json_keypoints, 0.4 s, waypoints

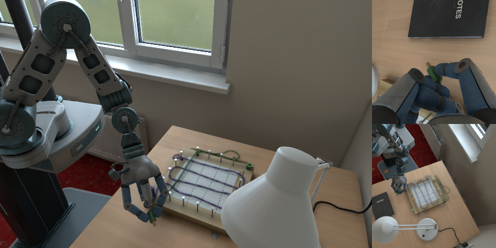R 470 -155 72, 41 -50 -77, -49 59 -64, 0, tips 0 21 128, 16 0 157, 0 -19 96, -15 0 156. Base. Camera 670 -543 665, -21 79 -57, 97 25 0
{"arm": {"points": [420.7, -95.1, 164.2, 474.4, -160.5, 78.6, 464.7, -148.7, 65.7], "thumb": [0.0, 21.4, 128.1], "index": [15.9, 0.0, 156.6], "middle": [0.0, -18.6, 95.6], "ring": [-15.3, 0.0, 156.4]}, "base": [0.0, 0.0, 0.000]}

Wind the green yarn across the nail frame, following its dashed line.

{"arm": {"points": [468.6, -107.9, 138.3, 523.6, -172.3, 52.7, 513.5, -160.8, 39.9], "thumb": [0.0, 28.8, 120.5], "index": [3.0, 1.0, 149.7], "middle": [0.0, -23.6, 96.1], "ring": [-1.7, 0.0, 149.3]}, "base": [0.2, 0.0, 0.000]}
